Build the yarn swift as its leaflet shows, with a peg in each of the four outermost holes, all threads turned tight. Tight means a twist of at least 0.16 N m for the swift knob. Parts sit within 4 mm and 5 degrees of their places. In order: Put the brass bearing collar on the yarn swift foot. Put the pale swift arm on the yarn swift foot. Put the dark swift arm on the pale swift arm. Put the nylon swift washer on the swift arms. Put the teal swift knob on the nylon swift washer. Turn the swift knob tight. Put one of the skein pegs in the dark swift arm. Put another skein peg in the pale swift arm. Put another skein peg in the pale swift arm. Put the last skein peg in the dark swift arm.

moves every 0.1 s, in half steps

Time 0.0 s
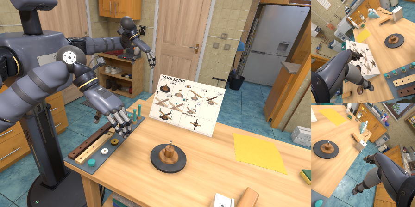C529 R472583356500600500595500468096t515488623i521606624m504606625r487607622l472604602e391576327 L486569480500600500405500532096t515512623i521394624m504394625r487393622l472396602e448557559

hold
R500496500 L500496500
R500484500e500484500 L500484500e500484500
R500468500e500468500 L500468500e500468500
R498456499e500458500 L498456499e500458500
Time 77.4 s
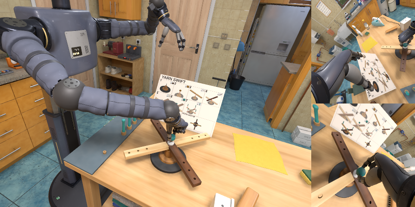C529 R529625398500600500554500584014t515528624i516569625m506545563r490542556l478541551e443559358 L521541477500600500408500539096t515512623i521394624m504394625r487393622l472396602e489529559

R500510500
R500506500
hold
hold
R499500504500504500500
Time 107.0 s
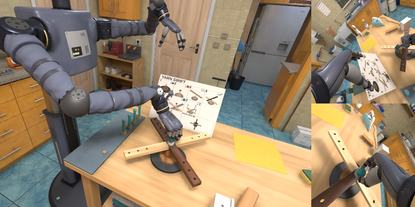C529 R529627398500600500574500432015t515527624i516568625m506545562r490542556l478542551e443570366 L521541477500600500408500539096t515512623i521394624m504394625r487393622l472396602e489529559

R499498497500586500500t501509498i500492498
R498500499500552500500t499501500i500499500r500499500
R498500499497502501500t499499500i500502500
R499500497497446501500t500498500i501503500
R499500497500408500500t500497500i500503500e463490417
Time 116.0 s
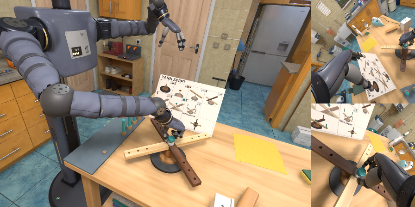C529 R528627398500600499586501550023t515520624i515573625m506543573r490541563l478539556e438561353 L521541477500600500408500539096t515512623i521394624m504394625r487393622l472396602e489529559

R502498501500434500500r500500502
R502498501500434500500t500505500i499495500m500501501r500499502l501500503
R502500501500426500500
R500500500500418500500i500495500r500500501
R499500502501434498500t500501500i500499500
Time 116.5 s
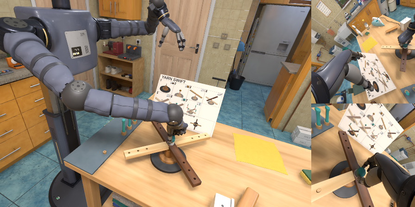C529 R529627398500600500536500593017t515525624i515570626m506544574r490540566l479539559e446562364 L521541477500600500408500539096t515512623i521394624m504394625r487393622l472396602e489529559

R499500502501462498500t500503499i501494499
R498500499500504500500t501510497i502489497m500500497r500500497l500500498
R499498497499546502500t501517495i502483495e465506445
R499498497498570499500i502485496m500500497l501500497
R499498497500574500500t502516496m500500497r500500497l501501497
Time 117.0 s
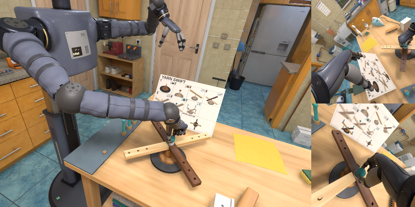C529 R529627398500600499560501580015t514526623i516567625m506544571r490540563l479539557e443563360 L521541477500600500408500539096t515512623i521394624m504394625r487393622l472396602e489529559

R498498499501574498500m500500497
R498500499501572498500t503515497i502484496m500500497r500500497l500500498e473494464
R497498501501570498500m500500497r500500497l500500498e479508481
R497498501500570500500
R498500499500572500500t504515496m500500497r500501497l500501498
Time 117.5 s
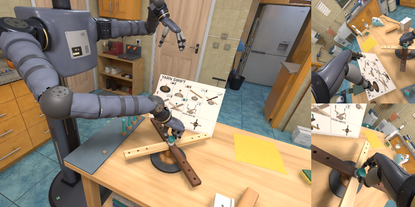C529 R529627398499600500596501527014t514527624i516568625m506544566r491540559l479540553e437563353 L522541477500600500408500539096t515512623i521394624m504394625r487393622l472396602e489529559

R500500500500580500500
R499500502500590500500t504514496m500500497l500501498
R499500502498598499500i501484495m500501498r499501499
R499500502498602499500
R500500500498604499500e542516578
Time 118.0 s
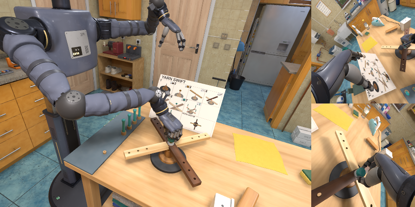C529 R529627398500600501582500443015t515526624i515567625m506545563r490542557l478541551e440570363 L521541477500600500408500539096t515512623i521394624m504394625r487393622l472396602e489529559

R500498500498604499500t503514496i502486496r500501499l500501500
R499498502497580501500t501507499i501494499
R499500502497542501500t500501500i500501500r500499500l500499500
R500500500498484499500t501498500i500502500r500499501l500499500
R498500499500428500500t501497500i500503500e470494430
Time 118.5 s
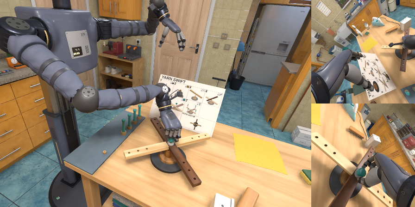C529 R529627399500600500561500421018t515524624i515570625m506545563r490541557l478541551e447572375 L522542478500600500408500539096t515512623i521394624m504394625r487393622l472396602e489529558

R497500497500398500500t500496500i500503500
R497498497500390500500t500501500i500499500m500499506r500499504l501499504
R498498499500392500500t500504500i500496500m500499511r500499509l501498508e464474428
R501498503500400500500t500501500i500499500e476460442
R501498503503418499500t500502500i501498500m500500506
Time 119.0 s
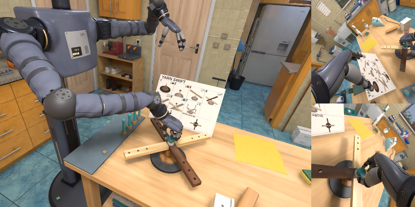C529 R528627398500600499600500504018t515525624i515571625m506543573r490540565l479539559e438566355 L521541477500600500408500539096t515512623i521394624m504394625r487393622l472396602e489529559

R502498501503450499500t500507498i501491498m500500501r500501500l500501500
R501498498501478498500t501515496i502484496m500500497r500500497l501500497
R501498498501492498500t501517496i502483496
Ri502484496m500500497r500500497l501501497e503492497
Rm500500497r500500497l501501497
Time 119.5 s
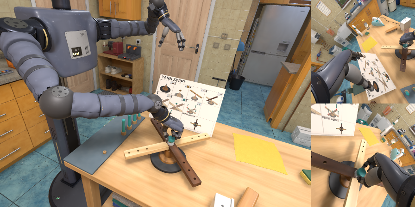C529 R529627398501600500598499521014t516526624i515568625m506544570r490540562l479539556e437563353 L521541477500600500408500539096t515512623i521394624m504394625r487393622l472396602e489529559

Rm500500497
Rm500500497r500500497l500500498
Rt501524492i504477492m500500497l500500498
R500500500500502500500t503536484i506465484m500500497r500501498
R500500500499512502500t503539482i506463482m500500497r500501498l500501499
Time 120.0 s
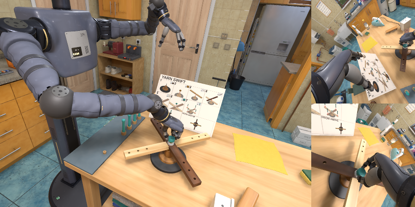C529 R529627398500600500598500519013t516527624i516567625m507544565r490541559l479540553e437563352 L521541477500600500408500539096t515512623i521394624m504394625r487393622l472396602e489529558

R500500500501530503500t503540482i506462481m500501498l500501499
R500500500500544500500m500501498r500501498
R501500498500552500500t506539482l500501499
R501500498500556500500
R499500496498556499500t510540481r499501499
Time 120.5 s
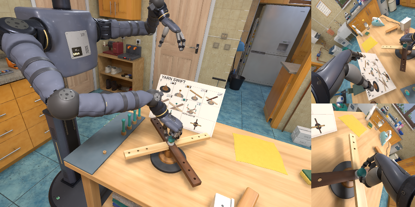C529 R529627399500600500597500476013t509528623i517567625m507545563r490542557l478541551e439567357 L521541478500600500408500539096t515512623i521394624m504394625r487393622l472396602e489529558

R499500496498556499500
R499500496500556500500t514540482r499501499e522506536
R497500495499548502500
R498500493497526501500t517539482
Rt518540481
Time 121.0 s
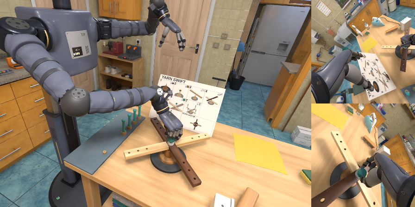C529 R529627399501600500582499443012t506528623i518565625m507545563r490543556l478542551e443569365 L522542478500600500408500539096t515512623i521394624m504394625r487393622l472396602e489529559

hold
Rt520540481i504464482
hold
Rt521541480
R495500494
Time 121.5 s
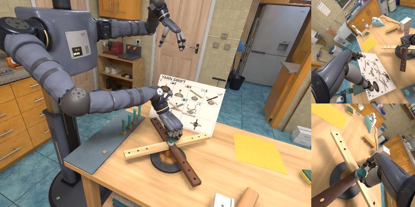C529 R529627399501600500582499443013t509527624i517566625m507545563r490543556l478542551e443569365 L522542477500600500408500539096t515512623i521394624m504394625r487393622l472396602e489529558

hold
R499500497500500500500
Rt520541479
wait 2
R500500500500500500500
hold
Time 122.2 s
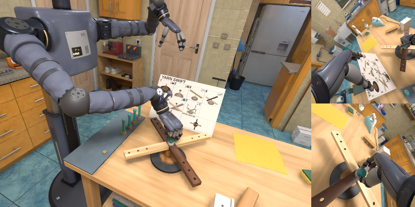C529 R529627399501600500583499444013t509527624i517566625m507545563r490543556l478542551e443569365 L522541477500600500408500539096t515512623i521394624m504394625r487393622l472396602e489529558

Rt520541479i505465483
hold
Rt516535486i504469487
Rt508514497i501488497
Rt500499500i501500500
Rt500498500i501502500
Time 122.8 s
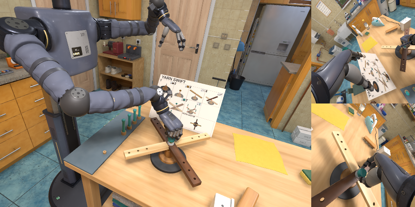C529 R529627399501600500583499444015t509526624i517567625m507545563r490543556l478542551e443569365 L522541477500600500408500539096t515512623i521394624m504394625r487393622l472396602e489529558

Rt500497500i500503500
Rt501497500i500504500
Rt503493500i499507500m500499505r500498503l500499503
Rt505495500m500500506r500498506
R500498500500498500500t504498500i498501500m500500507r501498506l501498506
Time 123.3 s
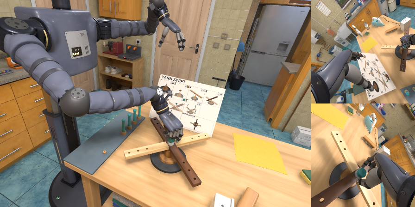C529 R529627399501600500582499443025t512519624i516575625m507544567r490541559l478541553e443569365 L521541477500600500408500539096t515512623i521394624m504394625r487393622l472396602e489529558

R499500497499474502500t503501500m500500506r500500503
R495500494499442502500t502504500m500499506r500500505l501499505
R495500494502426501500t501505500i500495500
R497498497503424499500e477476453
R498498499501444498500t500503500i500495500
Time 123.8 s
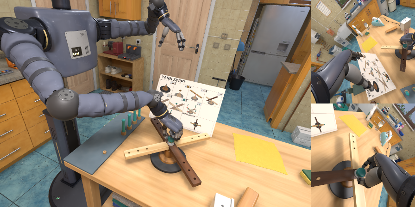C529 R529627398500600500599500489018t515524624i515570625m507543574r490540566l479539559e438566356 L521541477500600500408500539096t515512623i521394624m504394625r487393622l472396602e489529559

R499498502501470498500t500503501i500499500
R501500504i500501500
Rt501500500i500497499
Rt501507498i501490498m500500498r500500499l500500499
Rt502514496i502484496m500500497r500500497l500500497
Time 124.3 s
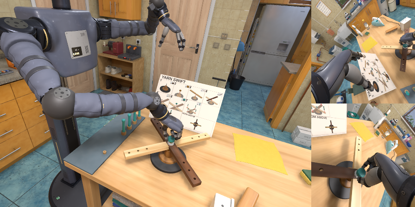C529 R529627398501600500600499502016t515525624i515569625m507543574r490540566l479539559e437564354 L521541477500600500408500539096t515512623i521394624m504394625r487393622l472396602e489529559

Rt501516496i502483496m500500497l501500497
Rt501516496i502483496m500500497r500500497
Rm500500497r500500497l501501497
R498502499499500502500i502484495m500500497
Rm500500497r500500497
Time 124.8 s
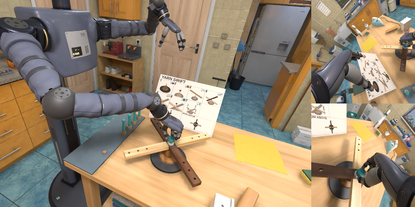C529 R529627398500600500600500502014t514526624i515567625m507543569r490540561l479540555e437564354 L521541477500600500408500539096t515512623i521394624m504394625r487393622l472396602e489529559

R496502499t502514497i502486496m500500497r500501497l500500498
Rt502514496m500500497l500500498
Rt502515496i503485496m500500497r500501497l500500498
Rt503524492i504476491m500501498l500501499
R498502499500502500500t504536485i506464483r500501499l500501499
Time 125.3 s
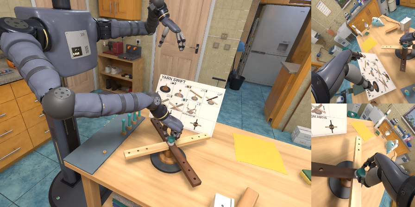C529 R529627398500600500600500502014t515526624i516567625m507543565r490541557l479540552e437564354 L522541477500600500408500539096t515512623i521394624m504394625r487393622l472396602e489529559

R497502501500512500500t505538483i507461481m500501499
R497502501500530500500t505539482m500501499r500501499l500501499
R498502499500544500500i507461480r499501499
R499502497500552500500
R499502496499546502500t511538483m500500499
